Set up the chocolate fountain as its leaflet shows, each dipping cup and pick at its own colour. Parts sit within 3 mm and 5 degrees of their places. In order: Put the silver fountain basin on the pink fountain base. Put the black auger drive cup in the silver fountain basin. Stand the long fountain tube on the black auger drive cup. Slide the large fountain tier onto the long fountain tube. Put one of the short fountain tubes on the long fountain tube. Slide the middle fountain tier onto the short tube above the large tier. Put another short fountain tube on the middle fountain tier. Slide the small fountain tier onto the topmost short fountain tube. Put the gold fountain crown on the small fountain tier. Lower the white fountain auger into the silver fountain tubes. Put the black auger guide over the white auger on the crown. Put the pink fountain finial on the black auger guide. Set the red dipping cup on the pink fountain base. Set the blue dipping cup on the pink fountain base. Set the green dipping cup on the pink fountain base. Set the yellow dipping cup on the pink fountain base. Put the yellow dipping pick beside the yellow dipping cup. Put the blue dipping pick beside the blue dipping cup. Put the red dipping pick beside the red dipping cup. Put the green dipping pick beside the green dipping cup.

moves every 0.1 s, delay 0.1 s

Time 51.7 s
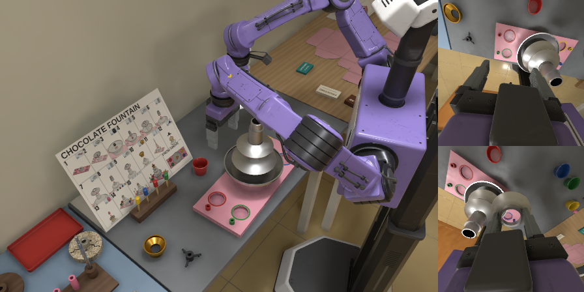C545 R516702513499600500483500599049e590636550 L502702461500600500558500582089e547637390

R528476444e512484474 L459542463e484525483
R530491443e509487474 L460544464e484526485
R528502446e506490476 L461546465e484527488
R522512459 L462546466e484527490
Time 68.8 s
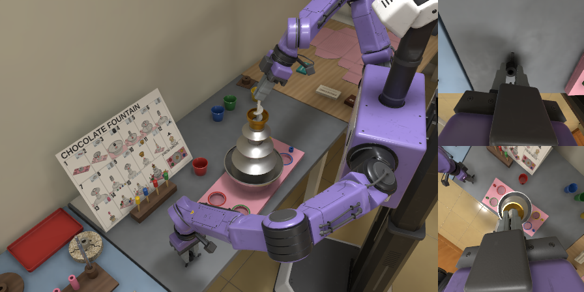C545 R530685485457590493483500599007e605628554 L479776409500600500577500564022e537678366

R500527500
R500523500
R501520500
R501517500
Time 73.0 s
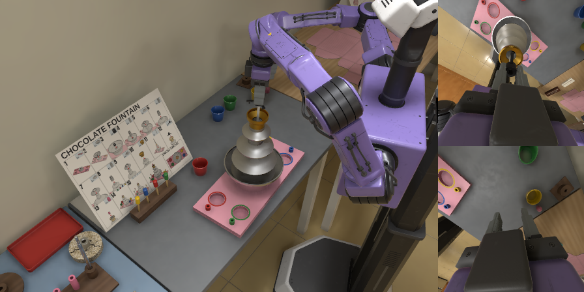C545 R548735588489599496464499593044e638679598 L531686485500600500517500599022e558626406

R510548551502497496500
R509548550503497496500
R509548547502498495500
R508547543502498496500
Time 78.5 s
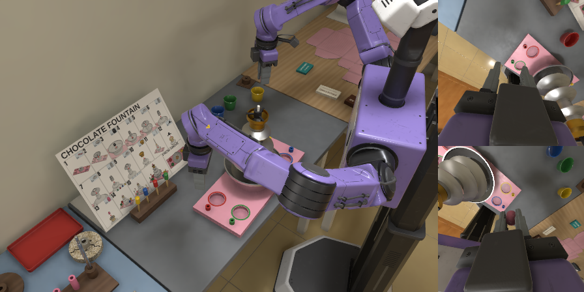C545 R537698526500600500476500597020e608641575 L489721434500600500517500599044e544651373

R487475431499503500500 L496550476
R487476431499503500500 L498538484
R488479433499503501500e476487449 L499522492
R489483436499503501500e477492451 L500510497
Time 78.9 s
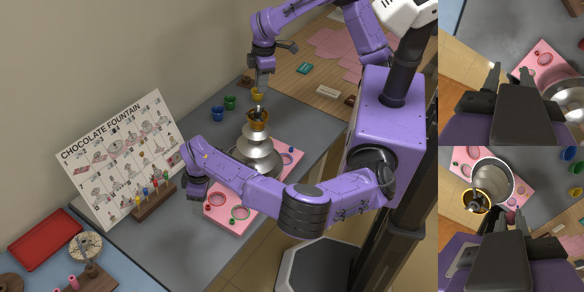C545 R533690504500600500480500598020e599633558 L488737426500600500517500599044e543659367

R491492447
R493501461499502500500
R496505478
R498504490
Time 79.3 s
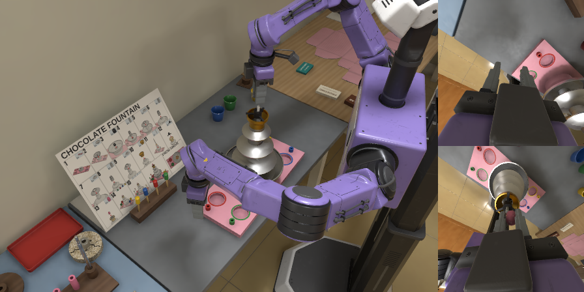C545 R530687487500600500482500598020e593631544 L488739426500600500517500599044e542660367

hold
hold
hold
hold
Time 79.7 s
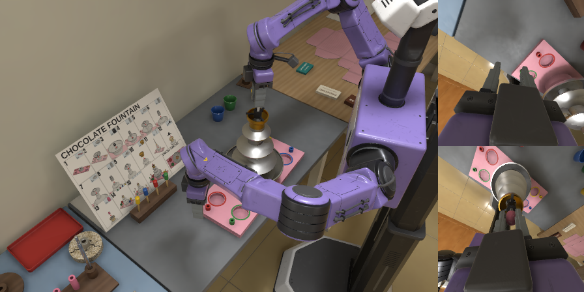C545 R530688486500600499483501598020e592632542 L488739426500600500517500599044e542660367

R500503500
R501506500
R501509501
R501511501
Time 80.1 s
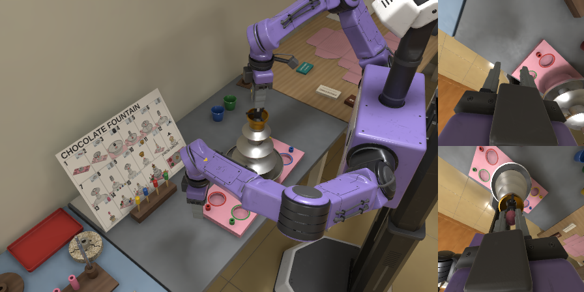C545 R530689485500600500483500598020e592632542 L488739426500600500517500599044e542660367

R500513500
R500513500
R500510500
hold
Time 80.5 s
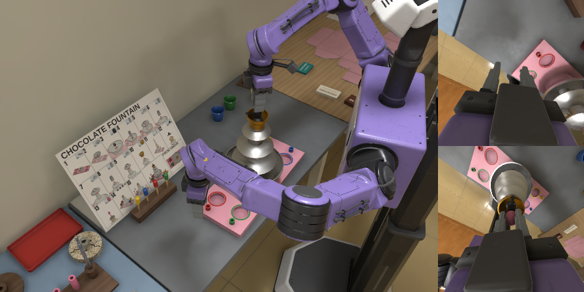C545 R530693485500600500483500598020e591632543 L488739426500600500517500599044e542660367

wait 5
R501501500
hold
hold
hold
R500501500500500500522 L500500511500503500534
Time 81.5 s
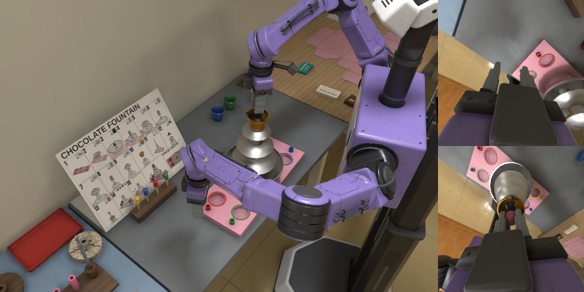C545 R530694486500600500483500598020e591632543 L488739426500600500517500599044e542660367

L499500524500506500500
L498504542500511500500e480496531
R500498501 L497510555500514500500
R500488501 L497515563500517500500
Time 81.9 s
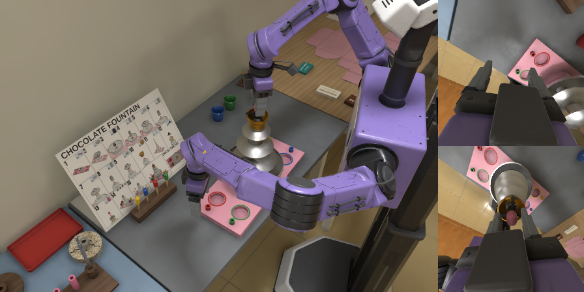C545 R530694485500600500483500598042e591632543 L487739434500600500525500597078e540659372

R500475501e504497498 L497518566500518500500
R499461504e506495497 L497519567501518500500
R497454510500500500536e507495498 L497520567501518500500
R491458527e506497505 L497521567501517500500
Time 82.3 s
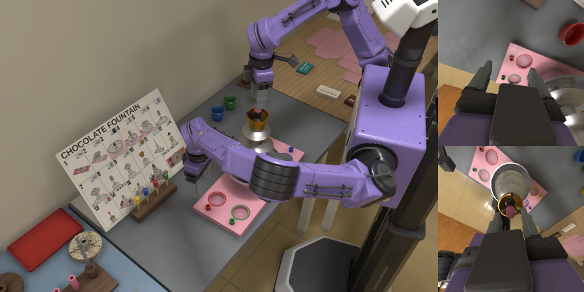C545 R530686486500600500483500599042e592631543 L486745456500600499544501590078e530659389

R485469544e504501514 L497522567501517501500
R480488558e501507524 L497523567501518501500
R478505563e499512529 L497524566501518501500
R479523561e497516532 L497526563500518500500
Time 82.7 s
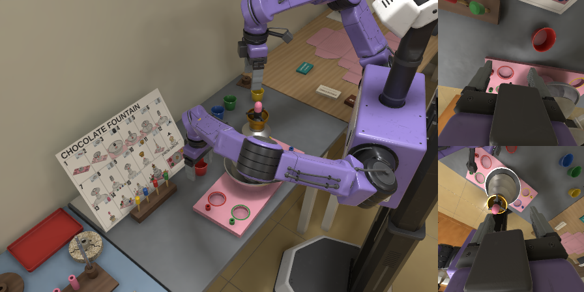C545 R525676500500600499483501598078e594631546 L485753478500600500561500579078e524666408

R480534557e496519533 L497527557500516500500
R482543552e495521532 L498526544501514501500
R483547549e494523531 L498522529501510501500
R484551546e494525528 L499515515501506501500
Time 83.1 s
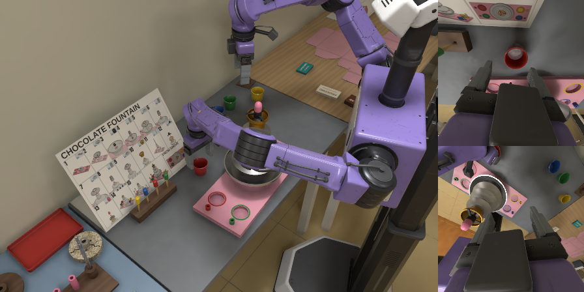C545 R518688519500600499483501598078e592637557 L484761496501600499574500567078e524677427

R485553543e494526526 L499507506
R485555542e493527524
R486555541e493528522
R486555541e493529520
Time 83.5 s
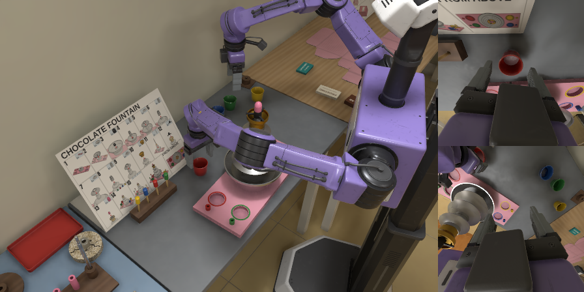C545 R513705534500600499483501598078e590646566 L484764498500600500576500564078e524681431

R486556542e493530518
R486556542e492530516
R486556541e491531514
R486556541e491531511
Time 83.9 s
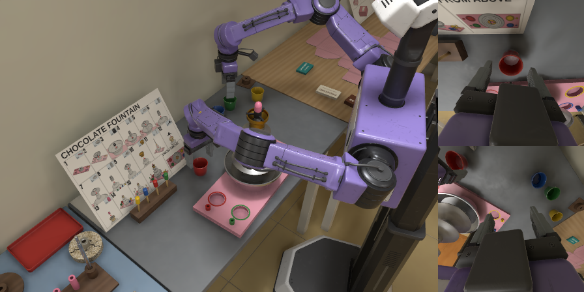C545 R508724548500600499483501598078e587656572 L484764498500600500576500564078e524680430

R485556540e490533508
R485556540e490534506
R486556539e488536504 L500500500
R487556538e488536501
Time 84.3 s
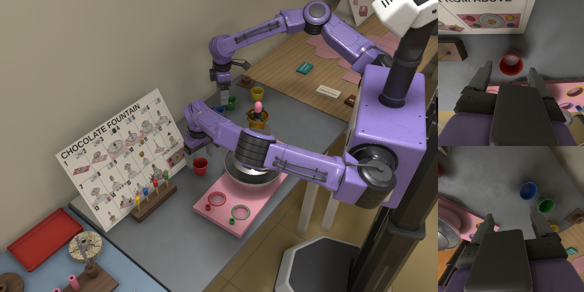C545 R503743561501600499483501598078e584667575 L484764498500600500576500564078e524680430

R488555534501500501500e487536498
R491546525
R494535516
R496520508
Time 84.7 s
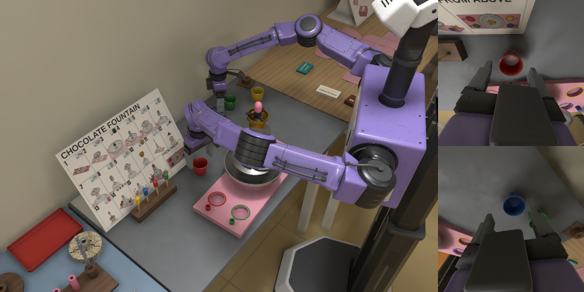C545 R500760572501600500483501598078e579679575 L483764498500600500576500564078e524680431

R498509503
hold
hold
hold
hold
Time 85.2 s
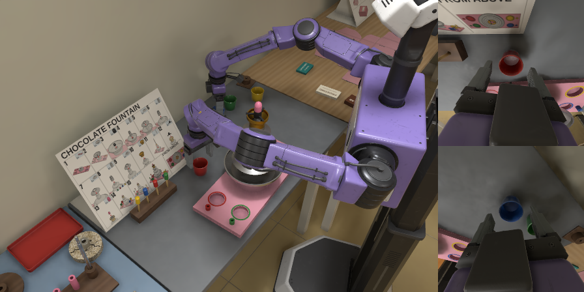C545 R499764573500600500483500598078e578682574 L484764498500600500576500564078e524680431

hold
hold
R500499499
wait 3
R500509500 L500508500
R500517500 L500516500
R501523500 L500522499
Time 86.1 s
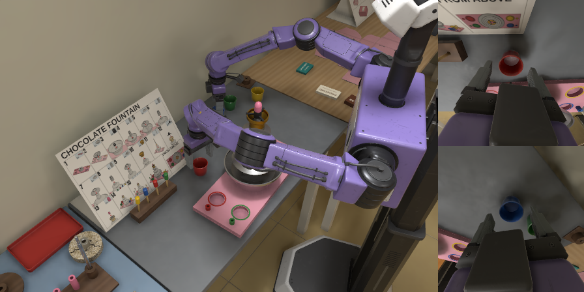C545 R499765573500600500483500598078e578682574 L484765498500600500576500565078e524681431

R500521500 L500521500
R500514500 L500515500
hold
hold
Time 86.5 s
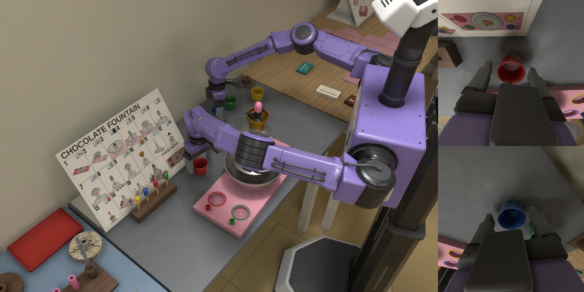C545 R499771573500600500483500598078e577685573 L483772498500600500576500564078e524684432

hold
R500500500500500500460 L501500500500500500460
R500500500500500500460 L500500500500500500460
R500500500500500500460 L500500500500500500460
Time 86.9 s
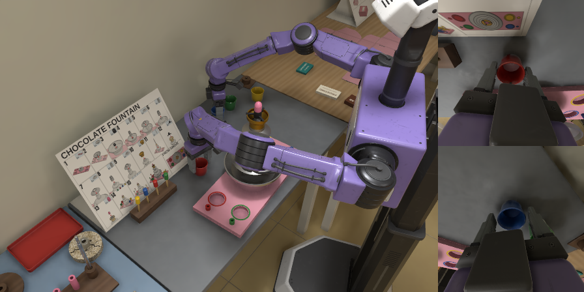C545 R499772573500600500483500598057e577686573 L484772498500600500576500564056e524685432

R500500500500500500490 L500500500500500500490
R500500500500500500490 L500500500500500500490
R500500500500500500490 L500500500500500500490
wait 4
R504489497 L500491498500503500500
R508479491 L499482495500506500500
R519469478e518472515 L496477486500512500500e496488481
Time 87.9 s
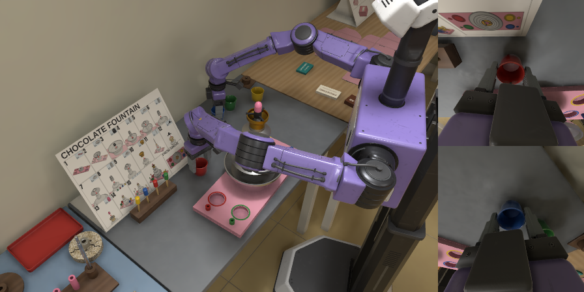C545 R499771573500600500483500598056e577685573 L483772498500600500577500564056e524684432

R531467465e523467517 L493478475500517500500e494489472
R540468455e527465517 L489482466500521500500e493492466
R544471450e526466513 L488485462500523500500
R546473449e524469509 L490488461500523500500
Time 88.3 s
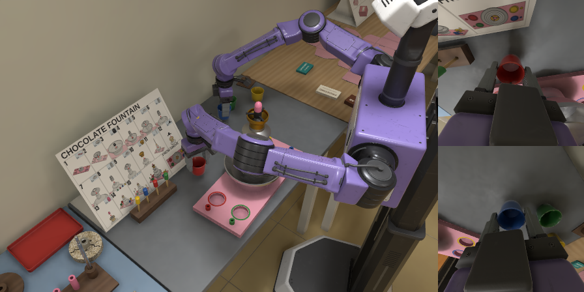C545 R507761564499600500483499598056e584675578 L481765492500600500587500550056e522680424

R548474449e522471506 L493490460500524500500
R550476451e521472504 L501491461500524500500
R552477452e521474503 L509491462500524500500
R556481455e522477503 L520494466500523500500
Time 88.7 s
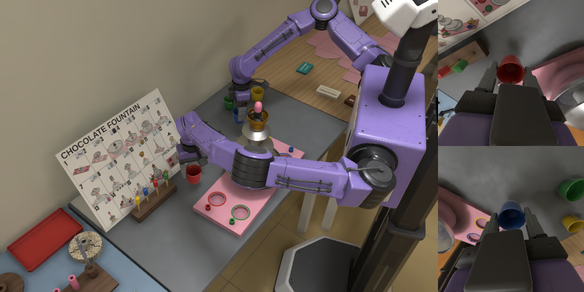C545 R522752547499600500483499598056e592664581 L479761478500600500597500525056e521678411

R559485459e523480504 L528496471499523500500
R563493464e523484505 L534499476499524500500
R563501466e518487503 L537502480499524499500
R557512461e503491496 L536506483499523499500
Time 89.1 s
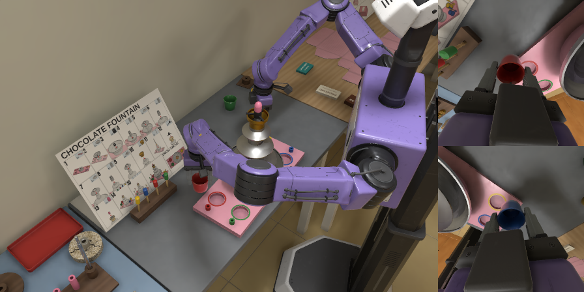C545 R541747533499600500483499598056e600657583 L487759468499600500600501497056e523676398

R546522454e483493486 L533511486500522499500
R533532450e464498475 L523514489500518499500
R522537451e454504469 L514515493500513499500
R513537462 L506510497500507500500
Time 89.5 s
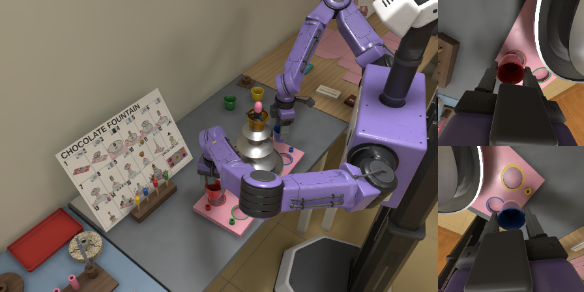C545 R558753519499600501483499598056e597654579 L498762463500600500596500472056e524676390

R507531476
R503520489 L501501501
hold
hold
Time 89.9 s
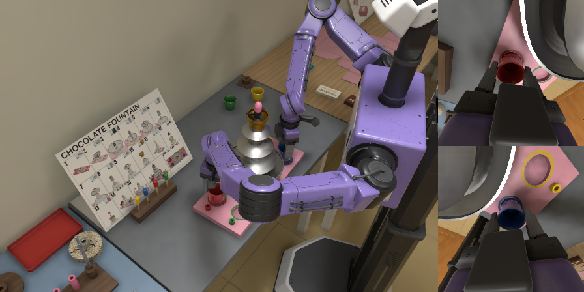C545 R561764509500600500483500598056e585657571 L499765462500600500594500466056e524677389

hold
R500500499
hold
R500502500 L500502500
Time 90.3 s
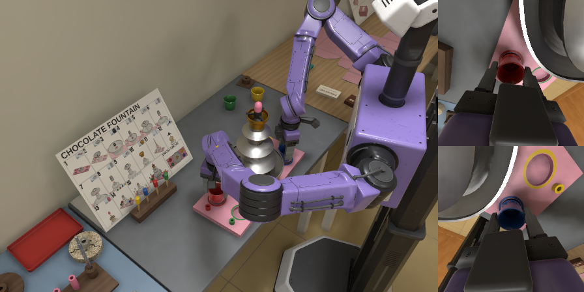C545 R561764509500600500483500598056e584658571 L499765462500600500594500466056e524678389

R500506500 L500506499
R500511500 L500511499
R500515500 L500515499
R500514500 L500513500
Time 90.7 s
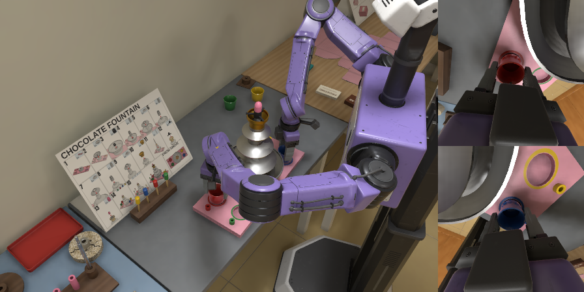C545 R561766509500600500483500598056e583658570 L499767462500600500594500466056e524678389

L500508500
hold
hold
hold
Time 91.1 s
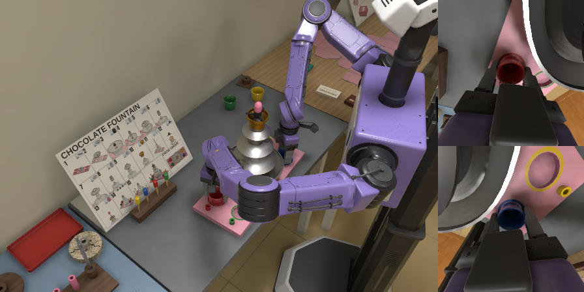C545 R561770509500600500483500598056e582660569 L499770462500600500594500466056e524680390

hold
R500500500500500500516 L500501500499501500516
hold
hold
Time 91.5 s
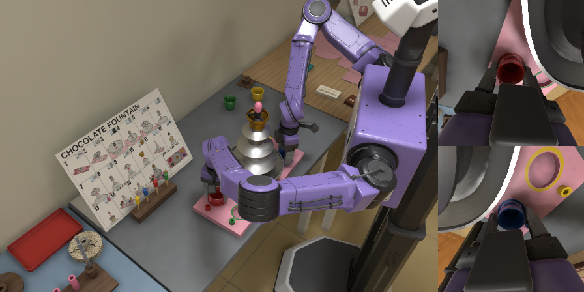C545 R561770509500600500483500598072e582660569 L499770462500600500594500466069e524680390

L500500500500500500500
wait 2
R501498500 L501498500
R500489500e506496503 L500488500
R500476500e513489506 L500476499500499500500
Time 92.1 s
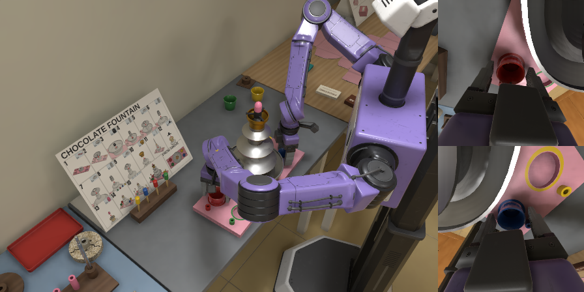C545 R561769509500600500483500598072e582660569 L499770462500600499594500465072e524680390

R499459501e523480510 L498461493500494500500
R498446502e530475511 L496451487500488500500
R494438505e535474512 L493444480500483500500
R488436509e535478512 L491440475500481500500
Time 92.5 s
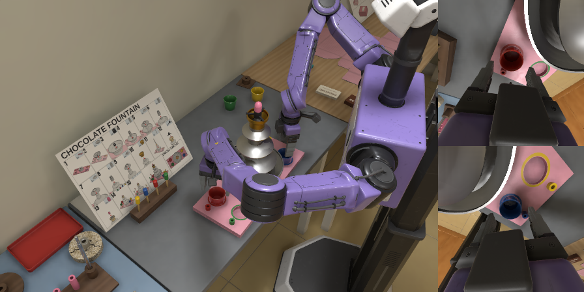C545 R561756509499600500483500598072e588655572 L498757460499600500596500473072e526675387

R477443517e531486513 L491439472500480499500
R467453526e523494512 L490439471500480499500
R458469533e512503510 L490439471500480499500
R456484535e502508508 L489439471500480500500
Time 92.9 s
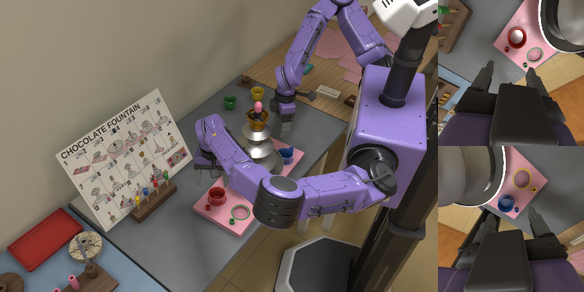C545 R553738515499600500482500598072e599649576 L495737451500600500600500495072e532666378

R466502527 L489439471500480500500
R480513516 L489439470500480500500
R492514507 L490439469500480499500e518483488
L490439469500480499500e517483491
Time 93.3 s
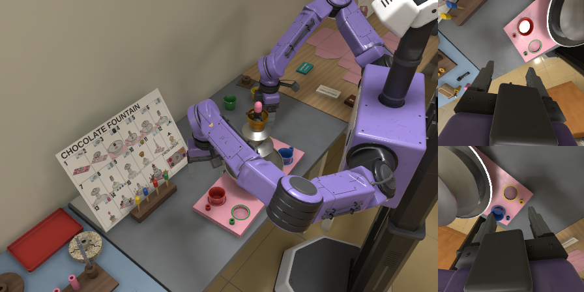C545 R542738523500600500483500598072e598652578 L492717441499600501598501518072e539660372

L490442469499480499500e515484494
R500501500 L490447470499481500500
L491460474499484500500
L493475480500488500500
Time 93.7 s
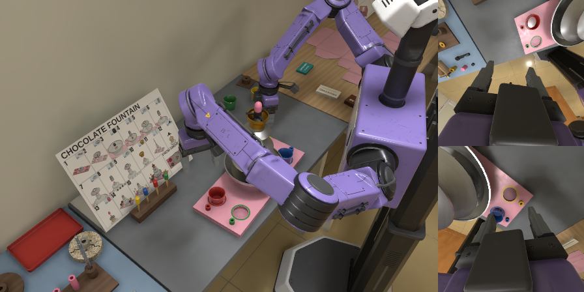C545 R542739524500600500483500598072e597653578 L489698431500600501592500539072e544654369

L496488487
L498496494
hold
hold
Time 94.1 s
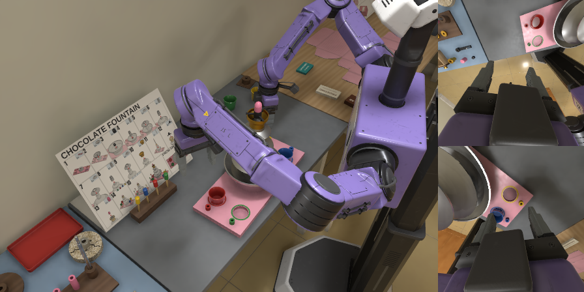C545 R542739524500600500483500598072e597653578 L487694427500600501588500547072e546653368

hold
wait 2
B499500496
B498500488
B497500479
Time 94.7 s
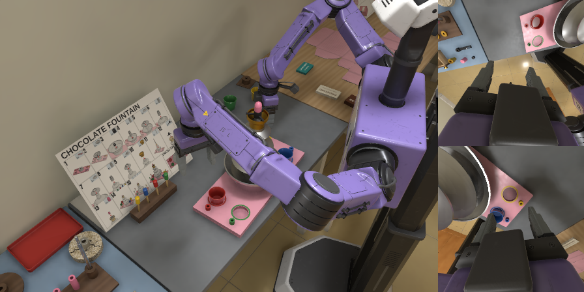C545 R542739524500600500483500599072e598653578 L487694427500600501589500546072e546652368

B496500470
L500499502 B494500462
R501500501 B493500454
B491500447
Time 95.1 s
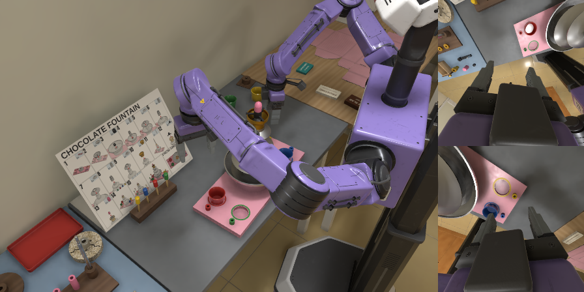C545 R550739531500600500492500600072e609653580 L486694440500600501593500538072e541652374

B490501440
L501500501 B489501433
B489501428
R501500501500501500500 B488501424
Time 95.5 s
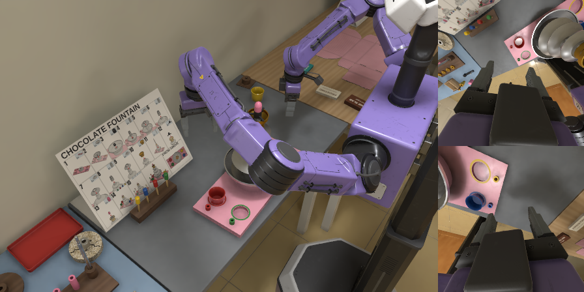C545 R568739542500600500510500599072e632653580 L488694464500600501598500521072e531652389

B488501420
L501499500 B487501417
L501499500 B487501414
B486501413
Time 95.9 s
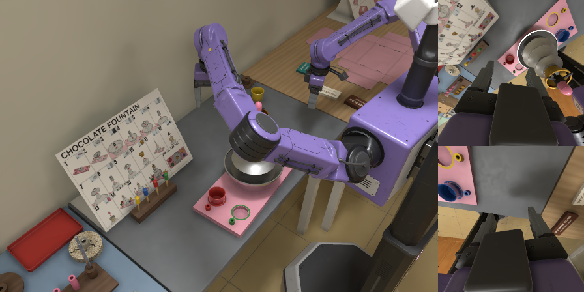C545 R593739553500600500534500594072e664653575 L497694495500600501600500498072e521652412

B486501413
B486501414
B487501414
B487501417
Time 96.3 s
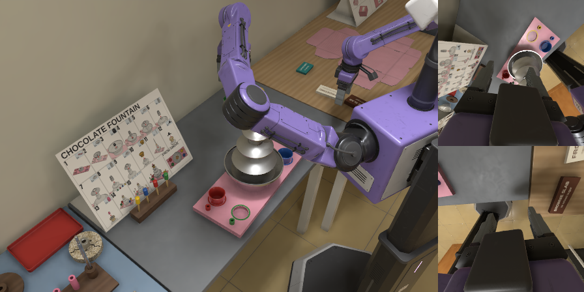C545 R621739556500600500556500583072e696653560 L515694524500600501596500473072e517652438

B487501420
B488501425
B489501429
B490501435
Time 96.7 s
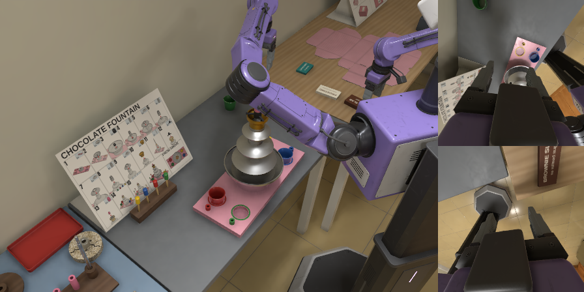C545 R648739553500600500573500568072e721653540 L537694546500600501588500452072e519652462

B491501441
R499500500 B492501449
L499500499 B493501456
B494501464
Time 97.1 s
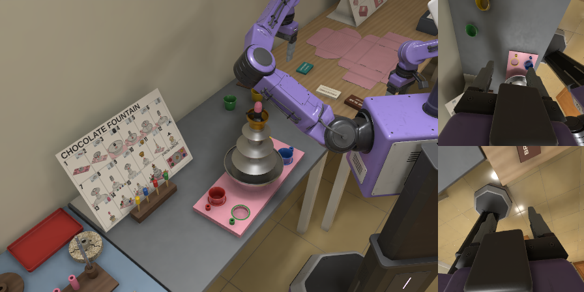C545 R666739548500600500583500555072e737653521 L555694559500600501579500438072e525652479

B495501472
R499500500 B497500481
R499500500500499500500 L498500500 B499500490
R498500501
